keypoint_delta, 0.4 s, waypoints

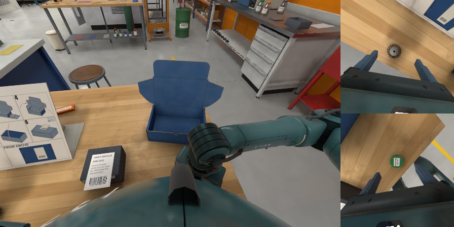R 71 433 134, 1 100 0, 83 0 -55, 94. L -539 429 54, -14 97 20, 90 3 43, 102. Base. Head 4 47. Camera 530, 0 73 68, 100 0 0

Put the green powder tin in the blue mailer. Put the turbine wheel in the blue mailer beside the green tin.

R502562501524501485477501517 L492562495476499487525500511 B500500500
